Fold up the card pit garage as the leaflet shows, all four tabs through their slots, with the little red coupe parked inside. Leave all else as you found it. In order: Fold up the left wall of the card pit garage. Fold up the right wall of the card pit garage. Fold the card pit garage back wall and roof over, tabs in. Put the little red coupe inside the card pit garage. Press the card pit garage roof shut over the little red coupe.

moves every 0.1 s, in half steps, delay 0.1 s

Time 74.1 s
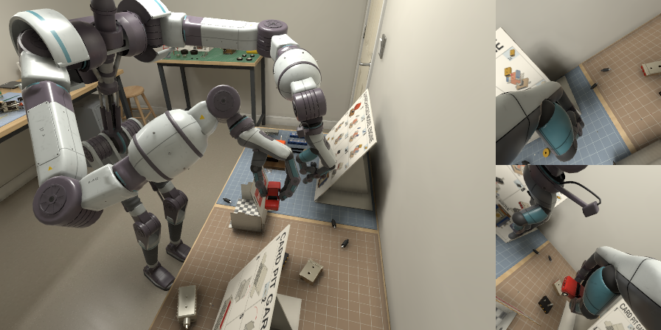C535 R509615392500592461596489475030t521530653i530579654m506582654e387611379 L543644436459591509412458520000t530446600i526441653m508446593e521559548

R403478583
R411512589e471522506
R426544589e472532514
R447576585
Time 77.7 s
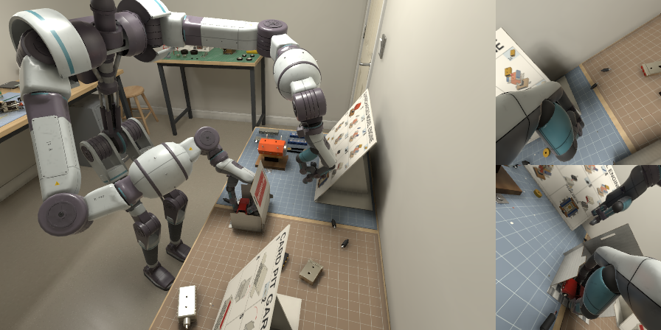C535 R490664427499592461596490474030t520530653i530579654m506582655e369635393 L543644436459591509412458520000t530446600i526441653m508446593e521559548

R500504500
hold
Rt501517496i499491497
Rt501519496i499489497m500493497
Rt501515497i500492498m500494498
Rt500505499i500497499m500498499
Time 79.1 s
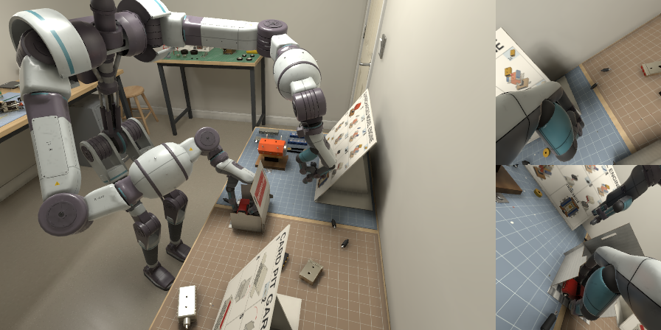C535 R490665427499592461596490474038t519527653i530584655m506587655e369635393 L543644436459591509412458520000t530446600i526441653m508446593e521559548

Rt501499500
Rt501501500
R497492500t501502500 L492496497500500497500
R482452504t501502500 L457478488495500486500
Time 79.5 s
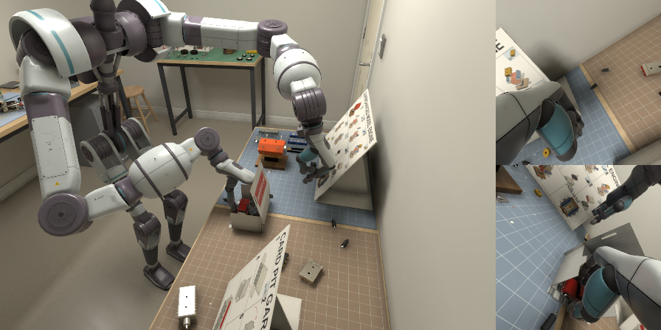C535 R490665427499592461596490474048t521522653i530591655m506591655e369635393 L543644436459591509412458520000t530446600i526441653m508446593e521559548

R465408506t501502500e500480477 L418458476492500474500
R443390500500498500500t500502500e488468463 L394444471492502467500
R430402480500494500500e465460454 L390444467494502465500
R439434437500486500500e429446437 L390448467492500467500
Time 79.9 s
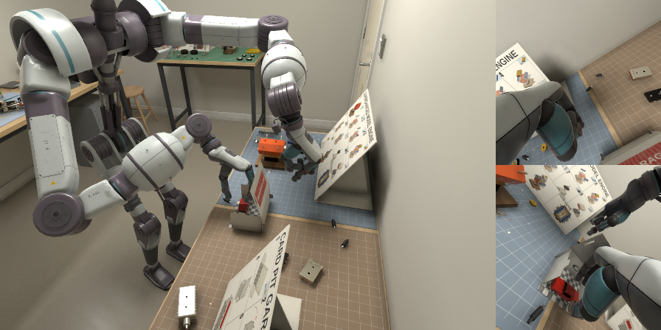C535 R484650428500592461596489475046t522525653i530591655m506591655e368631389 L530637432473596506406473522000t530446600i526441653m508446593e522554548

R458462396500478503500e402428424 L397450468491500468500
R467478373500476503500e387414423 L416460472495502474500
R470480370502476501500e384406431 L438470479497502480500
R471482371503474500500 L467484490
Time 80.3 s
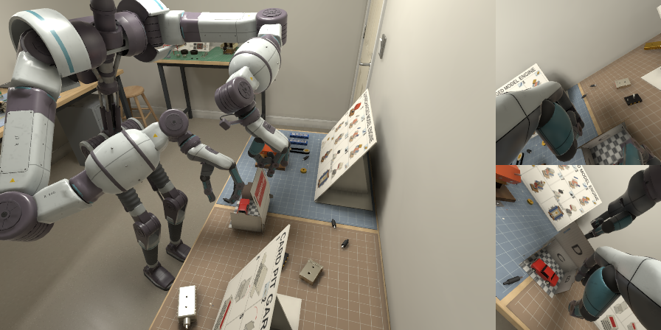C535 R474640410505592461599490488045t522525653i530591655m506591655e350618375 L510627425496600500403496523000t530446600i526441653m508446593e521548539

R473482375501474498500
R479484394501480498500
R484488421501486498500 L502502501
R492496457501492498500
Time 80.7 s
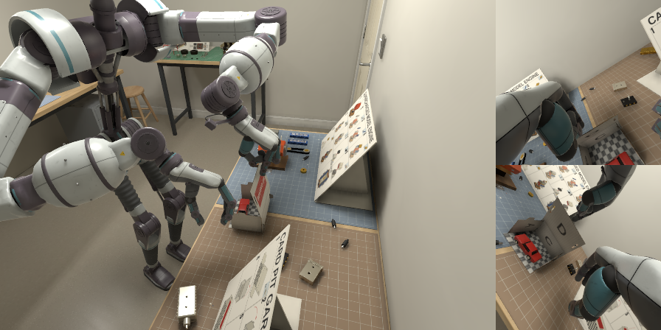C535 R469636386511592462599490505045t522525653i530591655m506591655e330600365 L506625424500600500403500523000t530446600i526441653m508446593e520547536

R498498483
hold
hold
L487504500
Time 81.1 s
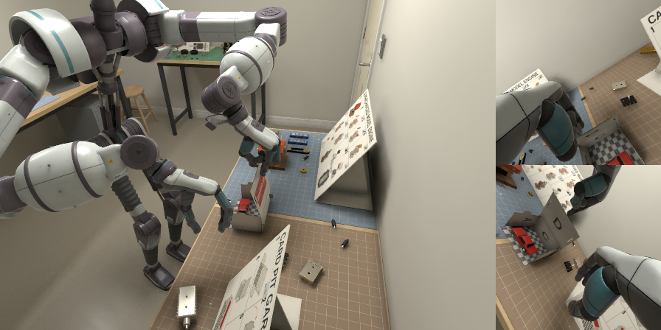C535 R468635380513592463599489508045t522525653i530591655m506591655e326596364 L506625424500600500403500523000t530446600i526441653m508446593e520547536

L473510502500498500500
L461516506500498497500e496506485
L458520509499500494500e496506485
L457526510498500493500e494510481
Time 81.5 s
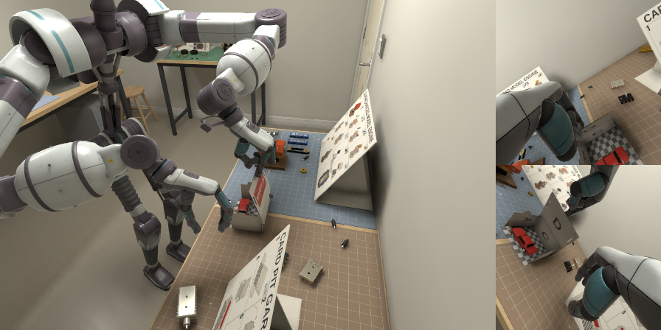C535 R468636380513592463599489508045t522525653i530591655m506591655e326596364 L502627424500600500403501522000t530446600i526441653m508446593e520548534

L460532510499500492500
R500500500 L463538510499500492500i500498501
L468544506499500492500
L476546505
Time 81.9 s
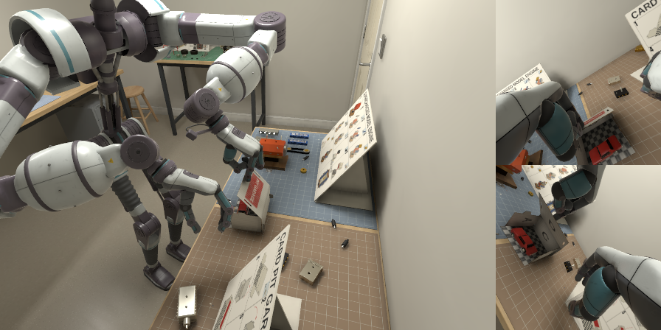C535 R468635380513592463599489508045t522525653i530591655m506591655e326596364 L494633426506600498403507523000t530446600i526441653m508446593e518551530

L488546503i499500500e495524486
L495544504e496520492
L500538500
L503530500
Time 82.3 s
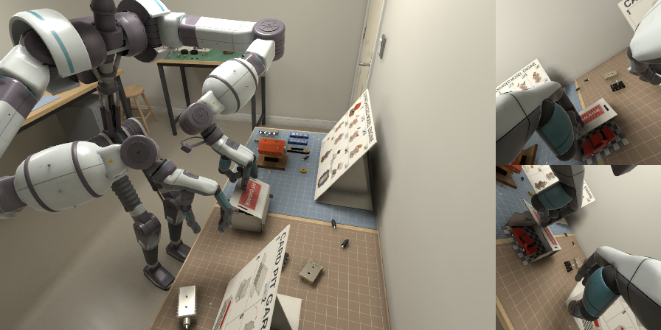C535 R468636380513592463599489508045t522525653i530591655m506591655e326596364 L491642427509600498403509522000t530446600i526440654m508446593e517557527

L504526498
L504518498
L503512500
L502510501
